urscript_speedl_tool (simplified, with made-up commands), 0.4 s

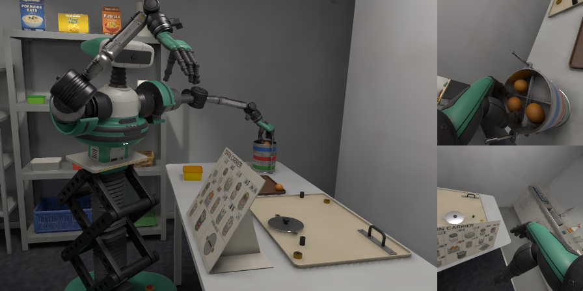R -111 37 1091, 0 100 0, 82 0 -57, 96, tips 15 -12 123, 21 106 124, 4 106 125, -13 107 122, -28 104 102. L 287 412 2006, 6 99 16, -93 0 36, 18, tips 15 -24 125, 15 -70 125, 7 -44 67, -10 -41 59, -22 -40 53. Base. Camera 1312, 1 21 98, 100 -3 0

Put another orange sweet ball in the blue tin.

right: speedl(in_tool([0.000, 0.000, 0.000, 0.00, 0.00, 0.00]), a=5)
right: rq_move(0)
right: set_thumb([0.000, 0.000, 0.000])
right: set_index([0.000, 0.000, 0.000])
right: set_middle([0.000, 0.000, 0.000])
right: set_ring([0.000, 0.000, 0.000])
right: set_little([0.000, 0.000, 0.000])
left: speedl(in_tool([0.002, 0.000, 0.018, 0.00, 0.00, 0.00]), a=5)
left: rq_move(207)
left: set_thumb([-0.003, 0.018, 0.003])
left: set_index([-0.003, -0.017, 0.003])
left: set_middle([0.000, 0.000, 0.000])
left: set_ring([0.000, 0.000, 0.000])
left: set_little([0.000, 0.000, 0.000])
set_base([0.000, 0.000, 0.000])
